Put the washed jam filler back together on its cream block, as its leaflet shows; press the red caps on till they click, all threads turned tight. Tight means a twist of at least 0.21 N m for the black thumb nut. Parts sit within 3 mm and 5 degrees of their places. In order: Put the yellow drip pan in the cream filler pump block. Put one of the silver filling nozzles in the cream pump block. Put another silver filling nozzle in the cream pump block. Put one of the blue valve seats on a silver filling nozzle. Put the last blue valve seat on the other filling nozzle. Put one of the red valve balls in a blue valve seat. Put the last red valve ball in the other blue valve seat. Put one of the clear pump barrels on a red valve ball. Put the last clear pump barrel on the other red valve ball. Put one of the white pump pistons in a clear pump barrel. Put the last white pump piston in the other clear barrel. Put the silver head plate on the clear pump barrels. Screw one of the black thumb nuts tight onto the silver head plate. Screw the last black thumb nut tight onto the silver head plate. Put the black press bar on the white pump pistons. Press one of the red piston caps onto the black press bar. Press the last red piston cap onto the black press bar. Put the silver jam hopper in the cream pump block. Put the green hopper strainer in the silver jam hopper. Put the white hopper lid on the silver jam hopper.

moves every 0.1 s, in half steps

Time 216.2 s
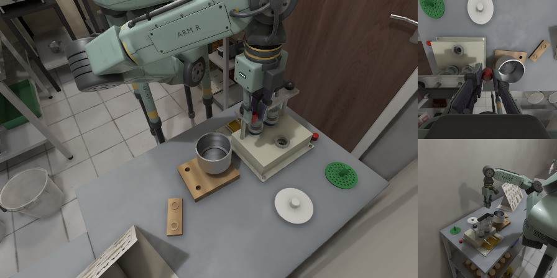C552 R521594345499600498417498444020e437567353

R542466610503500498500e545490487
R534482603e541492488
R527494586504500499500e537498486
R516500550e522502489
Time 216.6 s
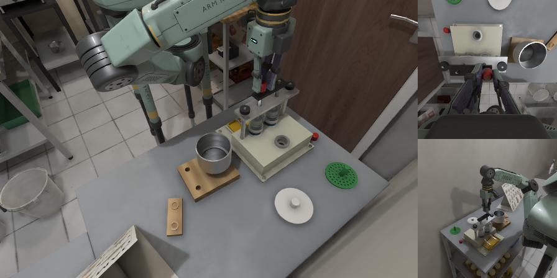C552 R528590365500600499417499444020e445564352

Re509504491
hold
hold
hold
hold
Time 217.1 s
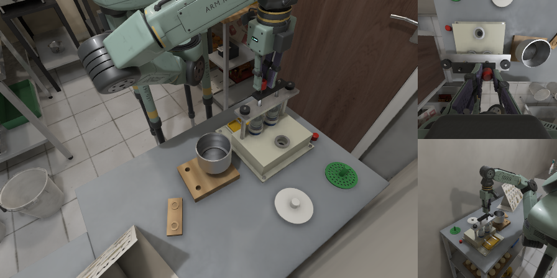C552 R528590366500600500417500444020e446564350

hold
R500502500
R500504500
R500506500502500499500
R500508500
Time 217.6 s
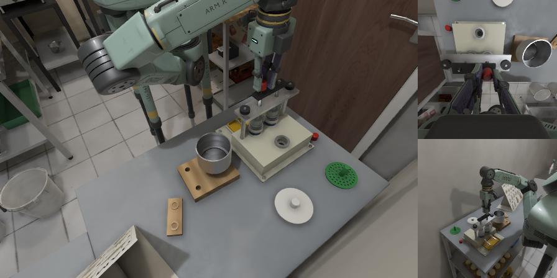C552 R528591366500600500417501444020e446565350

R500508500
R500508500
R500508500
R500510500
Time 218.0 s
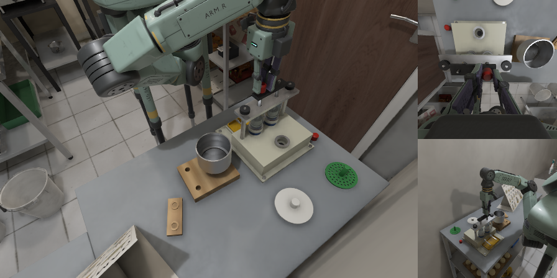C552 R528593366500600500417501444020e446566350

hold
hold
R500500500
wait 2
R500506500
R500510500
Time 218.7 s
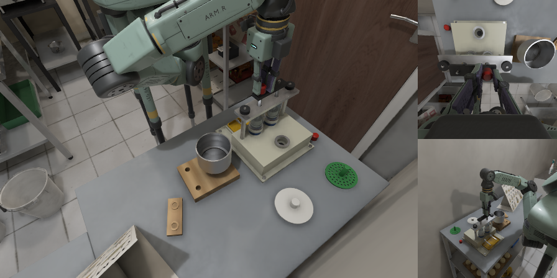C552 R528594366500600501417501444020e445566349

R500512500
R502516499
R502518499
R502522499
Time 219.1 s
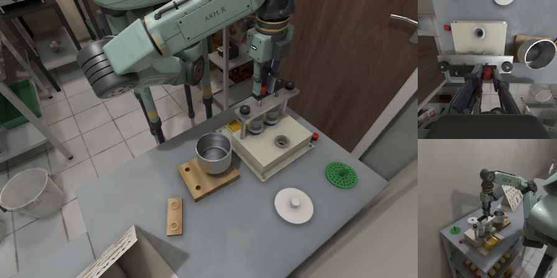C552 R528594366501600500417501445020e445567349

hold
R499520498
R499516498
R500510500
R500506500
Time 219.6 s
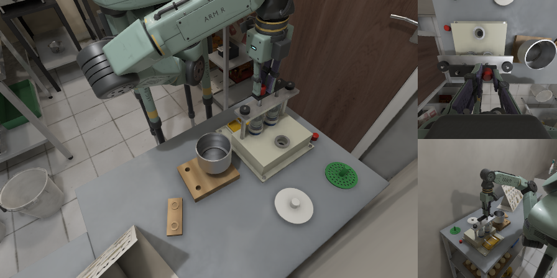C552 R528594366501600500417501445020e445567349

R500502500
hold
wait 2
R500500500500500500513
hold
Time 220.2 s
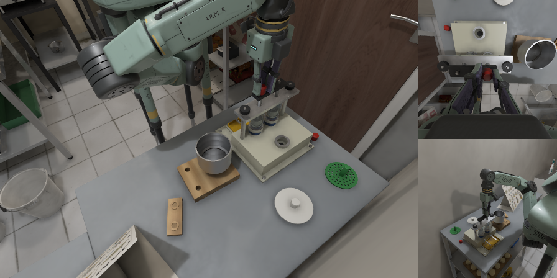C552 R528594366501600500417501445021e445567349

hold
hold
hold
hold
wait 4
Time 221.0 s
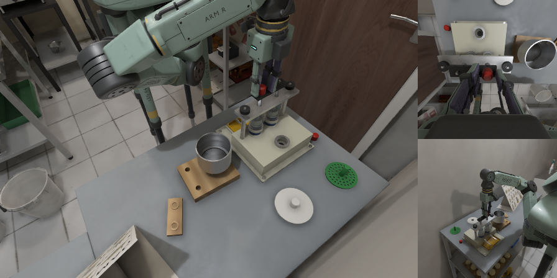C552 R528594366501600500417501445033e445567349

R500480500
R503458500498504501500
R524450503494520499500e533474508
R551458506489538495505e558480498
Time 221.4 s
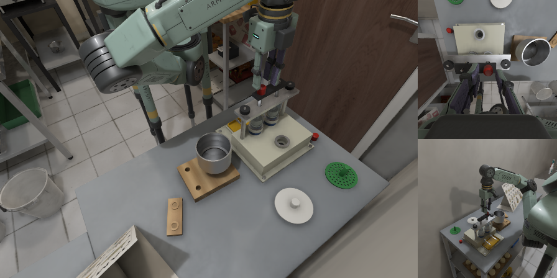C552 R529589366500600499415500447033e449563350

R583488507485550493500e583486489
R605518506484556494500e601488489
R611546507482556496500e606496490
R605564506483552497500e603504493
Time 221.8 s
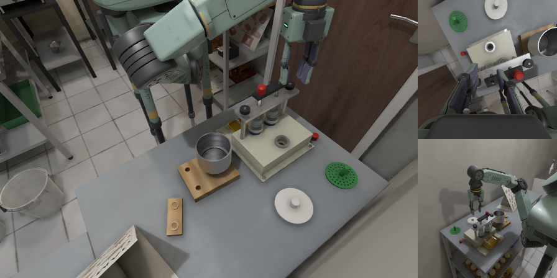C552 R550589367501599487401499486038e469561349

R594576504486546498500e601524487
R586584503488544497500e604546480
R578596503489542498500e596552483
R570602502488538501500e583540495
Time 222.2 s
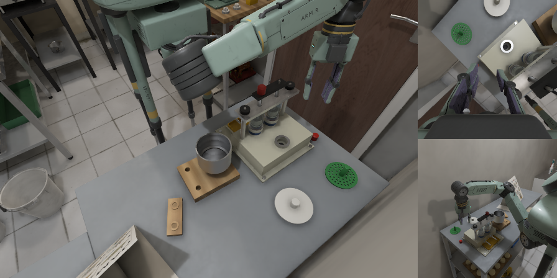C552 R568606368495598479402499518038e490568346

R560610501488536501500e571532503
R548610502491532501500e558530503
R530602501496524501500e540532498
R517586500496518501500
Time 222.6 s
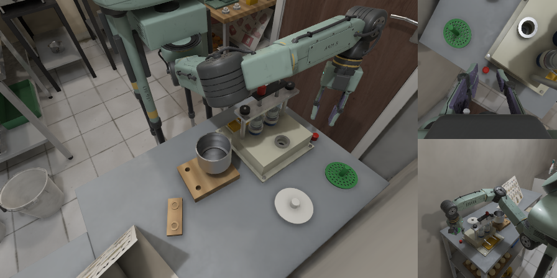C552 R578629368488596474409499541038e504575346

R504550499
R501520502
R500502500500500497500
hold
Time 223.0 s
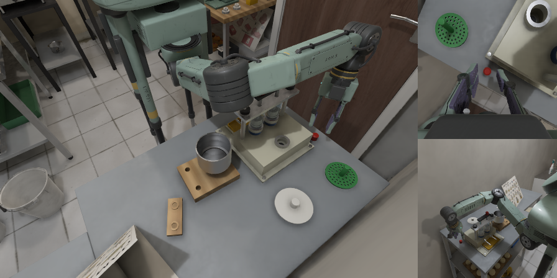C552 R579635368487595473410500544038e505577346

hold
hold
hold
R500530500
R500558500
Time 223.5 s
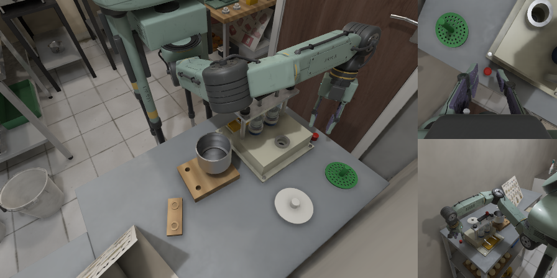C552 R579637368487596474410500544038e505578345

R499562498
R500542500
R498522501
hold
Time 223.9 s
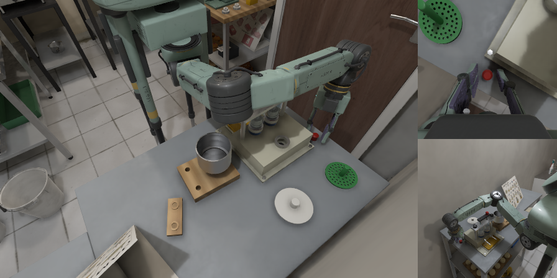C552 R579647368487596474410500544038e506583344

hold
R500500500500500500462
hold
hold
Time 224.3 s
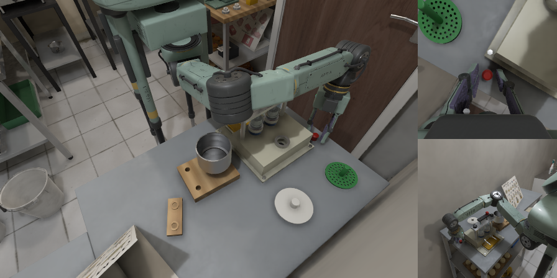C552 R579647368487596473410500544033e506583343

hold
hold
hold
hold
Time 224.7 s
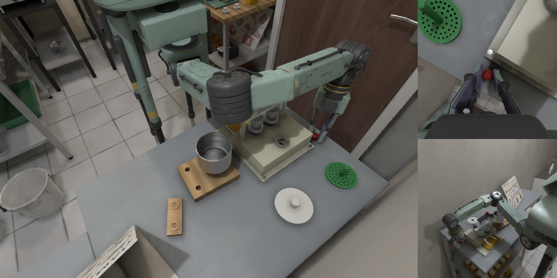C552 R579647368487596473410500544021e506583343

hold
R499468498500488500500e491480504
R498434497501474502500e483466507
R494402495501456502500e470458507
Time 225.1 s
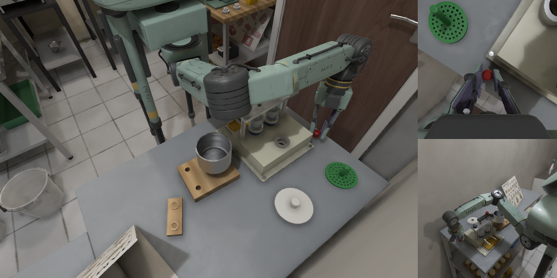C552 R579640368489596473407500536021e504579344

R487388492501442504500e461462504
R478382494500434503500e450464502
R466384497500432503500e444472498
R452388502500430503500e437480494
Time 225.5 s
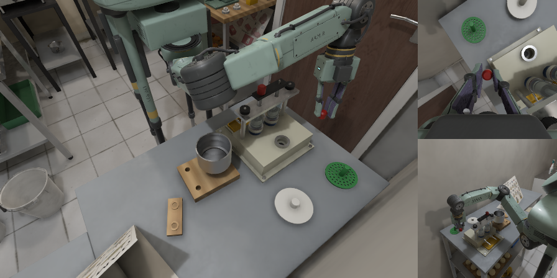C552 R575619367500596471400499497021e494572344

R440400506500430503500e434492491
R425412512500430503500
R411424520500430500500
R400436525502430499500e409514486
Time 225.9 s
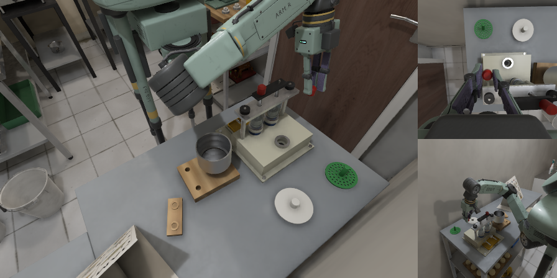C552 R559596369516595474418499442021e478573341

R401452527503432500500e399506496
R417470525503438500500e411508500
R444488518503450500500e440516499
R471498508501470502500e466510500
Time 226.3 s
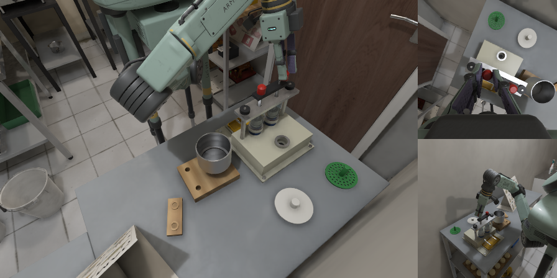C552 R542589374527595485451500413021e460575340

hold
hold
hold
hold
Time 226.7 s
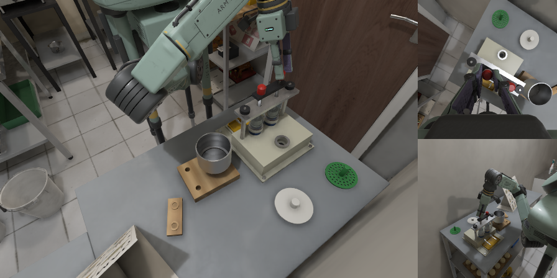C552 R541589375527595486455500410021e459576341

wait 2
R500502500
R498504501
R498506501503500500500
R500506500
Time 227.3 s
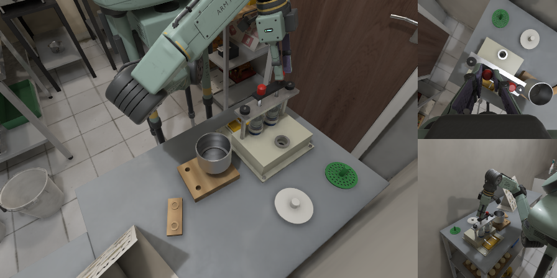C552 R540590375527595487455500410021e458576340

R502508499
R501508502
R500508500
R500508500
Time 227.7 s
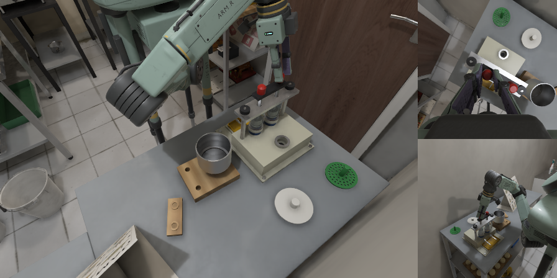C552 R541591375527596487455501410021e458577340

R500508500
hold
hold
hold
R500504500
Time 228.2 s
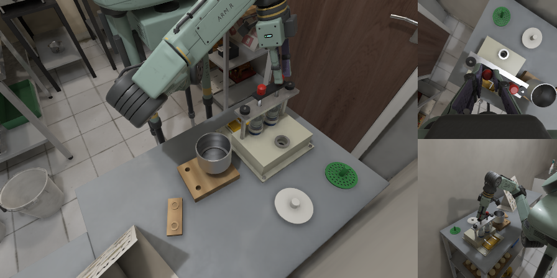C552 R541592375527596487455501411021e458578340

R500508500
R500512500
R500514500
R500518500
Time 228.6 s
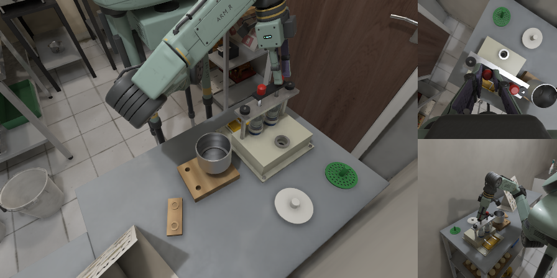C552 R541593375527595487455501410021e458578339

R500520500
hold
hold
R502514499
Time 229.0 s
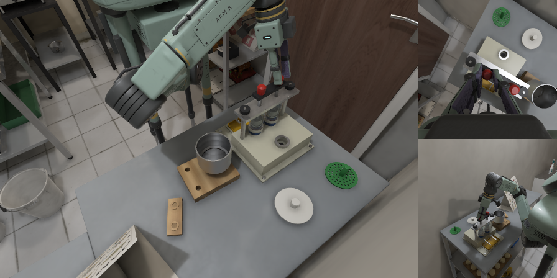C552 R541593375528595487455500411021e458579339

R502508499
R502502499
R500498500
R500498500500500500500
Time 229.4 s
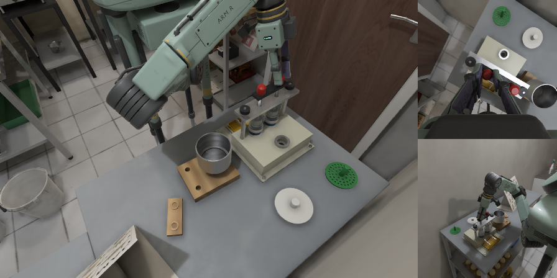C552 R541593375527596487455500410021e458579339

hold
R500498500
hold
R500498500500500500512
hold
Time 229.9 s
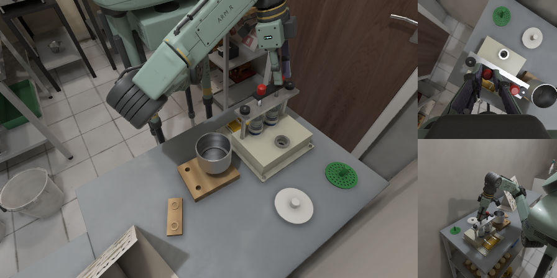C552 R541593375527595487455500411024e458578339

hold
hold
hold
hold
R500478500
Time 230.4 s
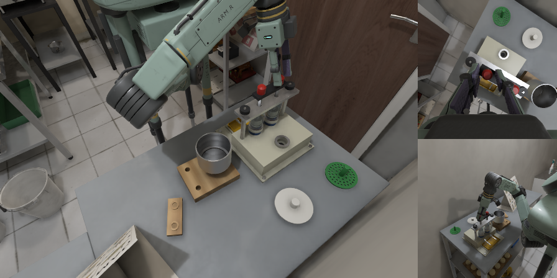C552 R541593375527595487455500411033e458578339

R495458496501502502540
R474452477504506509540e487472517
R447460454508510519540e454466528
R425478433512514523540e436482524
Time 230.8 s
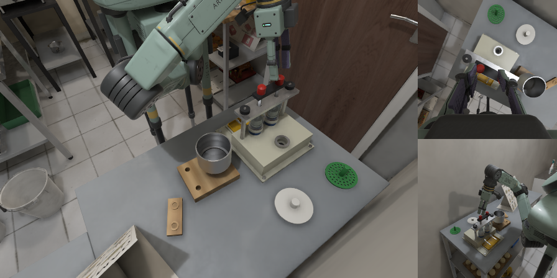C552 R537585372522597488453500412044e455573343

R410494422512516523540e421492527
R406518420511514519540e407502532
R409540425509514516540e405510536
R415560433507512513540e407522535
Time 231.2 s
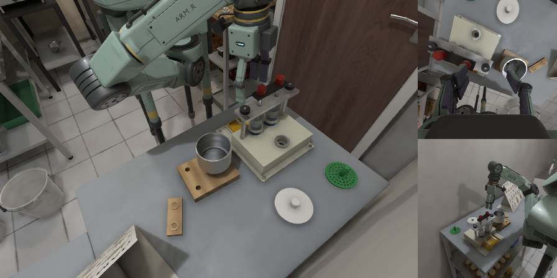C552 R516587354506600497443501418083e436573349

R421576438504512509500e411526537
R427588446502510506500e411522547
R436590455501510502500e423528543
R448584466501510502500e440532533
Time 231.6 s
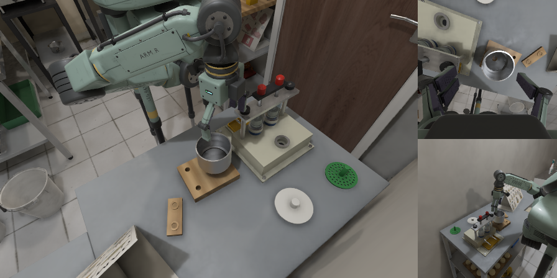C552 R501605343501600499437500423114e418579358

R461574474502508503500e457512533
R481544487e479494525
hold
R500500500
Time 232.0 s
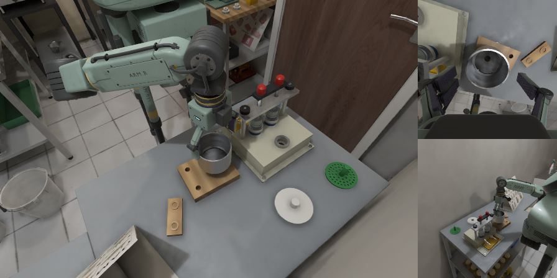C552 R495615339500600501434500425114e413581362

hold
hold
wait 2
R502526499
R502550499
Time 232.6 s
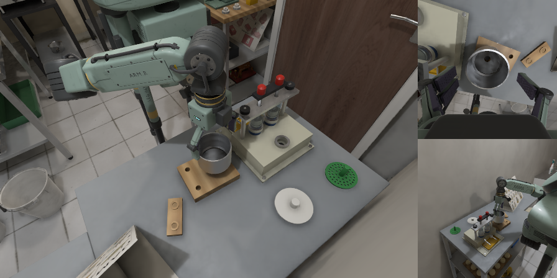C552 R496617339500600500434500425114e412581362

R499552498
R499536498
R500518500
hold
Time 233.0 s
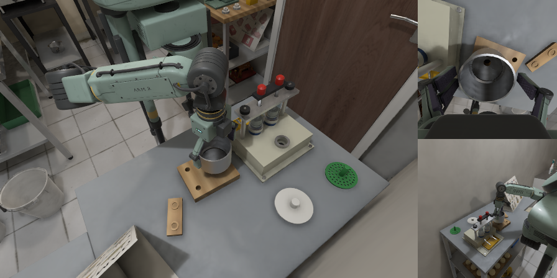C552 R496625339500600500434500425114e411586361

hold
R500500500499500498460
R500500500499502498460
R500500500500502500460
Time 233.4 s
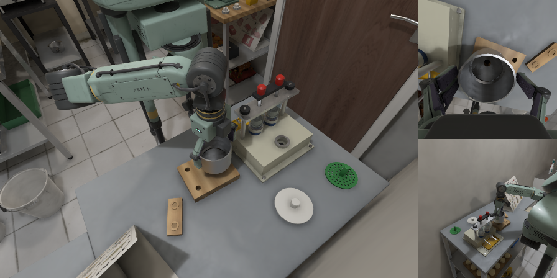C552 R496625339501600500433500425108e411586361

R500500500500500500460
R500500500500500500460
R500500500500500500460
R500500500500500500490
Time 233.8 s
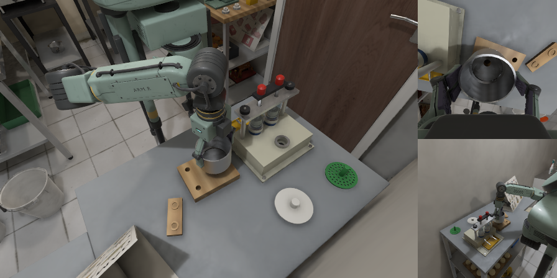C552 R496625339500600500434500425095e411586361

R500500500500500500490
R500500500500500500490
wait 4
R500478500e503484505
R500456500e507474507
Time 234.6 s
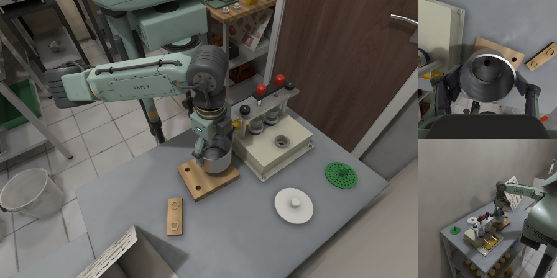C552 R496624339500600500434500425095e411585362

R504440499e514468502
R514434495e525466494
R546434485e553456477
R580440475e581450462
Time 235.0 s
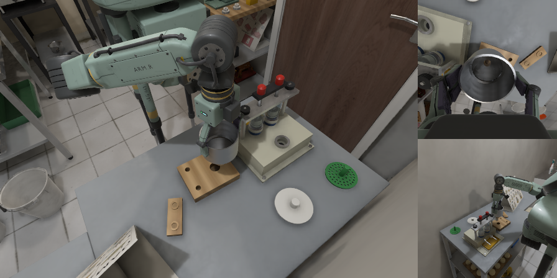C552 R502609337500600500434500425095e417578360

R606452476e599448456
R614466487e605462457
R616480508e608490448
R614494529
